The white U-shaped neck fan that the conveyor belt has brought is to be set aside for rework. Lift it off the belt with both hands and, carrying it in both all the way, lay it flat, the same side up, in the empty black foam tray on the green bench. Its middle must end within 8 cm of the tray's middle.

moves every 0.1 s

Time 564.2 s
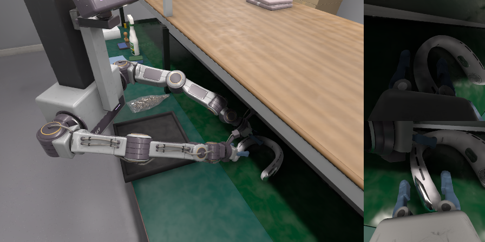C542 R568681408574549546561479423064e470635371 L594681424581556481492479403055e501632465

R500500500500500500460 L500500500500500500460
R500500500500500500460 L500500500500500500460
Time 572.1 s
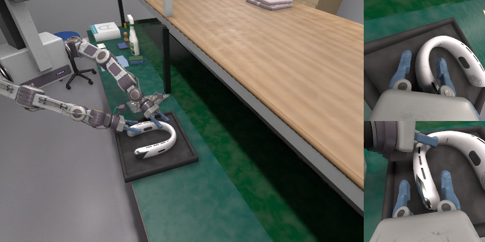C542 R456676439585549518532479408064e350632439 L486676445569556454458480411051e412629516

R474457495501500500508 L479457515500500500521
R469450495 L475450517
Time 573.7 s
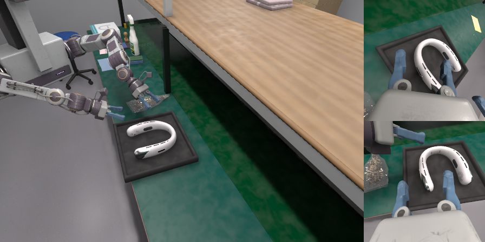C542 R443654437585549518532480407072e337608426 L475654452569556454458479412072e418610531

hold
hold
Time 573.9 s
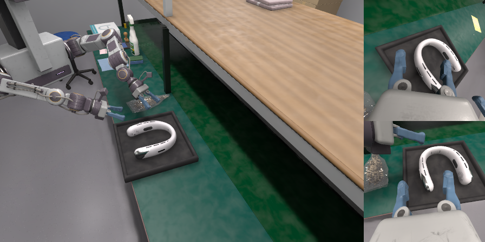C542 R443654437585549518532480407072e337608426 L475654452569556454458479412072e418610531

done
